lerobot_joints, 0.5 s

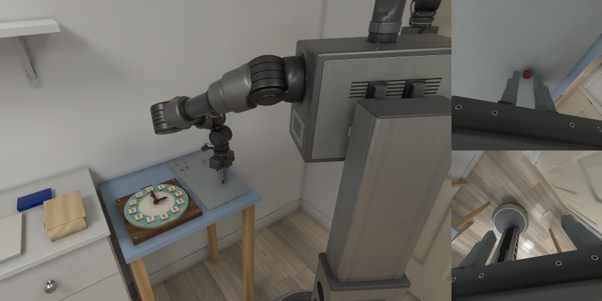R joints -31 139 43 113 -72 37 150, 453 -358 487, 0 0 -100, 0 -100 0, 110. L joints 45 57 -75 104 -71 -28 -5, 381 387 32, 0 0 -100, 72 -69 0, 24. Torso joints 914. Camera -621 376 755, 86 -1 -50, -3 -100 -4
{"right_j1.pos": -30.8, "right_j2.pos": 139.3, "right_j3.pos": 42.9, "right_j4.pos": 112.9, "right_j5.pos": -72.0, "right_j6.pos": 37.0, "right_j7.pos": 149.9, "right_grip.pos": 100, "left_j1.pos": 44.5, "left_j2.pos": 56.9, "left_j3.pos": -74.7, "left_j4.pos": 104.1, "left_j5.pos": -71.1, "left_j6.pos": -28.2, "left_j7.pos": -4.8, "left_grip.pos": 22, "t1.pos": 914.1}

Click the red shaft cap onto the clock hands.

{"right_j1.pos": -30.8, "right_j2.pos": 139.2, "right_j3.pos": 42.9, "right_j4.pos": 112.9, "right_j5.pos": -72.0, "right_j6.pos": 37.0, "right_j7.pos": 149.9, "right_grip.pos": 100, "left_j1.pos": 43.5, "left_j2.pos": 56.4, "left_j3.pos": -74.9, "left_j4.pos": 102.3, "left_j5.pos": -69.3, "left_j6.pos": -28.7, "left_j7.pos": -6.7, "left_grip.pos": 22, "t1.pos": 914.1}
